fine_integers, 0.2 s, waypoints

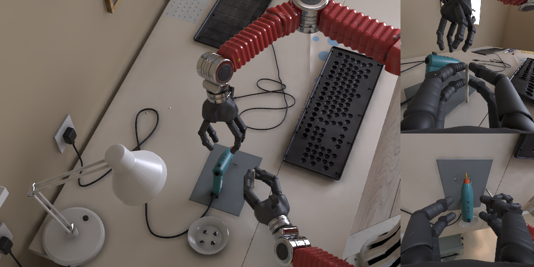R 572 -375 117, 9 38 -92, -74 64 19, 48, tips 18 -32 147, 18 32 147, -18 32 147, -18 -32 147. L 530 -270 77, -2 -100 0, -100 2 0, 2, tips 18 9 146, 18 -10 145, -18 -9 146, -18 9 146. Camera 937 523 1671, -17 -52 -84, -92 39 -5
57226,-37524,11699,-11478,26275,4669,4750,1842,-3185,14657,1842,3165,14676,-1842,3165,14676,-1842,-3165,14676,53000,-27032,7666,11946,-12217,11915,241,1843,873,14581,1842,-968,14549,-1842,-917,14556,-1842,924,14568

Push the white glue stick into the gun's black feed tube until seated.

57229,-37528,11671,-11478,26275,4670,4821,1842,-3237,14703,1842,3232,14609,-1842,3232,14609,-1842,-3233,14608,53934,-26099,9819,11909,-12126,11921,0,1842,141,14263,1842,149,14060,-1842,162,14101,-1842,-288,14036
